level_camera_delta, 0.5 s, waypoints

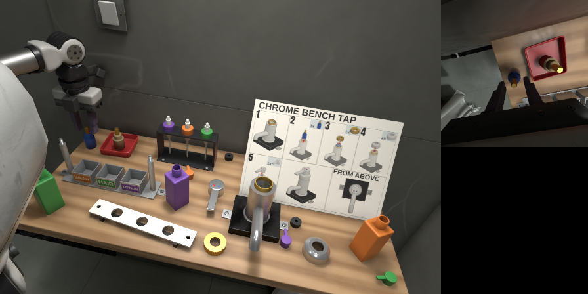R -343 487 666, 0 100 0, 98 0 -19, 38. Base. Camera 557, 5 62 78, 100 -8 0

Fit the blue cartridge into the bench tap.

R500519500500500500462
